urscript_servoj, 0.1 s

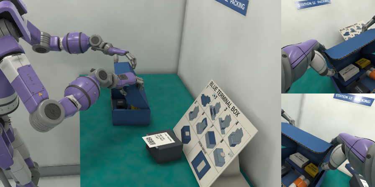R joints 33 38 -41 111 5 -43 59, 527 -96 1006, 45 33 -83, 87 4 49, 53, tips 16 12 124, 21 80 125, 4 81 125, -12 81 122. L joints 41 37 -30 86 77 -35 -18, 574 137 1007, 29 -48 -83, -79 38 -49, 53, tips 16 -13 124, 21 -82 126, 4 -81 125, -12 -81 121. Torso joints 529. Base. Camera 97 -1344 1646, 32 84 -45, 94 -33 6
servoj([0.5815, 0.6636, -0.7127, 1.9406, 0.0895, -0.7449, 1.0321]) # right
rq_move(113) # right
set_thumb([0.016, 0.012, 0.124]) # right
set_index([0.021, 0.080, 0.125]) # right
set_middle([0.004, 0.081, 0.125]) # right
set_ring([-0.012, 0.081, 0.122]) # right
servoj([0.7136, 0.6409, -0.5285, 1.5032, 1.3468, -0.6177, -0.3081]) # left
rq_move(113) # left
set_thumb([0.016, -0.013, 0.124]) # left
set_index([0.021, -0.082, 0.126]) # left
set_middle([0.004, -0.081, 0.125]) # left
set_ring([-0.012, -0.081, 0.121]) # left
set_torso([0.529])
set_base([0.000, 0.000, 0.0000])

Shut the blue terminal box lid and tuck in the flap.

servoj([0.5805, 0.6620, -0.7128, 1.9408, 0.0885, -0.7467, 1.0324]) # right
rq_move(122) # right
set_thumb([0.017, 0.013, 0.124]) # right
set_index([0.022, 0.078, 0.125]) # right
set_middle([0.004, 0.080, 0.126]) # right
servoj([0.7076, 0.6427, -0.5262, 1.5076, 1.3498, -0.6137, -0.3115]) # left
rq_move(118) # left
set_thumb([0.017, -0.014, 0.124]) # left
set_index([0.020, -0.079, 0.125]) # left
set_middle([0.004, -0.081, 0.124]) # left
